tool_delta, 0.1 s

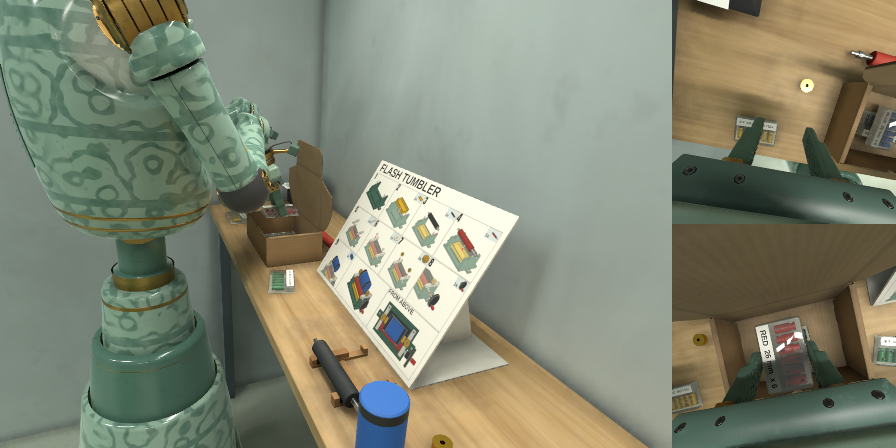R -132 329 1049, 31 94 14, 39 1 -92, 55. L -227 319 1244, 15 99 5, 40 -2 -91, 50. Base. Camera 442, 2 33 94, 100 -5 0

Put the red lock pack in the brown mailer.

R499502500500500500497 L500501500500500500500 B500500500
